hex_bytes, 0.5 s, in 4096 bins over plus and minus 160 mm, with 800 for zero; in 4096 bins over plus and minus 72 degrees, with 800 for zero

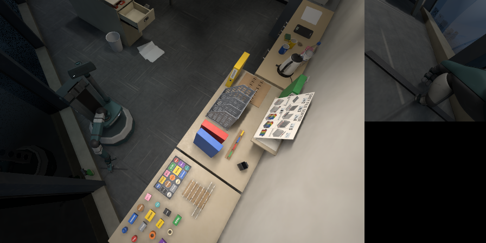R -824 2239 221, 1 100 0, -4 0 -100, 36, tips 15 21 124, 21 72 126, 4 72 125. Base. Camera 2286, 3 93 36, 100 -3 0

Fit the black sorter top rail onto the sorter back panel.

7D17FF93A7FF7F88019FA800800800800800800800800800800800800
